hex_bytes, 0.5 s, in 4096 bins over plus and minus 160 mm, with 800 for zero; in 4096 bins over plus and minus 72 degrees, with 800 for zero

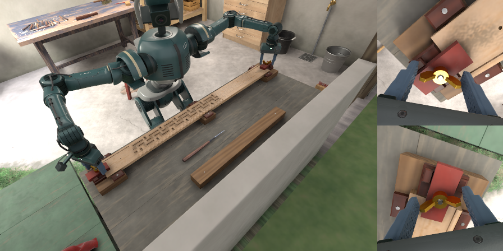R -418 696 438, 0 100 0, -95 0 32, 63. L 460 698 1189, -1 100 0, -99 -1 17, 63. Base. Camera 1576, -4 73 69, 100 6 0

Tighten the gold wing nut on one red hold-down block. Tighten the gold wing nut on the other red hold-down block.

80B7FD7FD7FE7FC3F3CA68088017FC8067F93EFD27800800800
